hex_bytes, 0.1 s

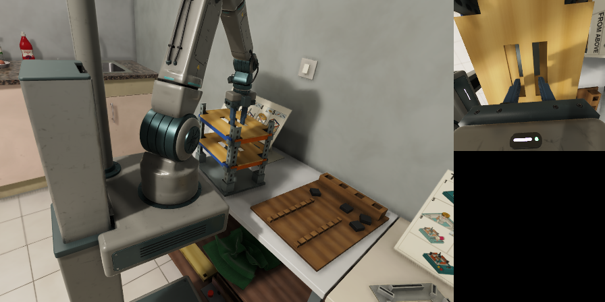R 82 355 918, 1 100 0, 85 -1 53, 37. Base. Camera 604, 5 47 88, 99 -11 0

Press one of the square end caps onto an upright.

7FC80F78180080080EA91800800800
